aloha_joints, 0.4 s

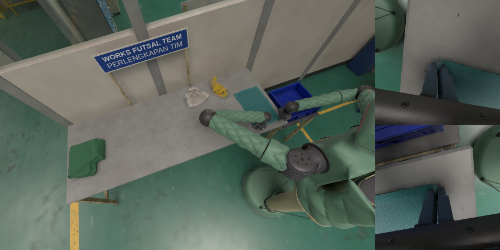R joints 55 51 -88 130 52 -84 -10, 506 -154 815, 7 0 -100, -100 -1 -7, 4. L joints 82 36 -119 128 57 -69 13, 498 74 815, 7 0 -100, 100 2 7, 5. Torso joints 756. Base. Camera 35 746 2160, 47 -7 -88, -31 -95 -9
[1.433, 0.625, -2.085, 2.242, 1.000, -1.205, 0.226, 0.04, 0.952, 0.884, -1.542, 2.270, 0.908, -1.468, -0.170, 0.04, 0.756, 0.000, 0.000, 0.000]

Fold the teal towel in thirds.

[1.462, 0.630, -2.066, 2.224, 1.106, -1.199, 0.158, 0.04, 0.977, 0.878, -1.521, 2.256, 0.987, -1.492, -0.193, 0.00, 0.756, 0.000, 0.000, 0.000]
